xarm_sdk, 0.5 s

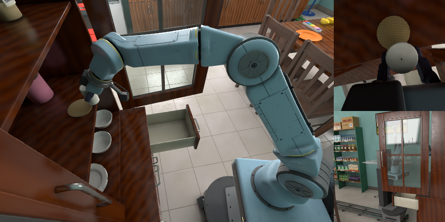R 747 -146 1166, 62 12 -78, 18 -98 0, 38. Base. Camera 455 183 1542, 6 -61 -79, -100 -9 -1
arm.set_servo_cartesian([747.4, -146.3, 1165.8, -179.9, -38.7, 10.5])
arm.set_gripper_position(451)
base.move(0.0, 0.0, 0.0)

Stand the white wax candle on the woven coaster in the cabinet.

arm.set_servo_cartesian([796.6, -126.7, 1152.0, -180.0, -38.9, 10.4])
arm.set_gripper_position(2)
